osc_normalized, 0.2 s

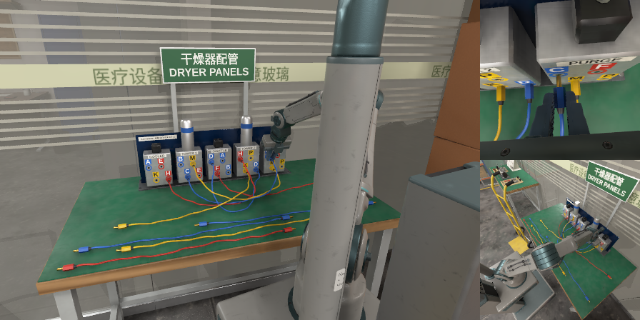R 701 -219 105, 50 -6 -86, -12 -99 -1, 13. Camera -305 373 535, 85 -38 -36, -41 -91 1

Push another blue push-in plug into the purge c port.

[0.050, -0.009, 0.001, 0.000, 0.000, 0.000, 1.00]
